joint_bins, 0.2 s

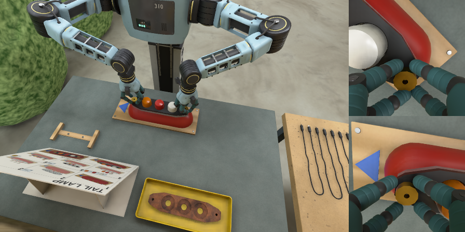R joints 98 23 -107 109 -88 75 165, 389 -28 924, 0 0 -100, -18 98 0, 16, tips 19 -18 131, 19 15 130, -19 16 131, -19 -12 130. L joints 104 61 -116 125 -93 75 -164, 385 218 920, 0 0 -100, -68 73 0, 6, tips 19 10 130, 19 -12 131, -19 -2 127, -19 13 131. Torso joints 711. Base. Camera 834 261 1570, -52 -11 -85, -23 97 1

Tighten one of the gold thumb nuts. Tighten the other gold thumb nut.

134 136 133 138 133 133 116 72 128 128 128 128 129 128 128 128 128 128 125 129 127 128 130 129 128 130 180 33 128 129 128 128 127 128 128 123 129 128 128 128 128 128 128 128
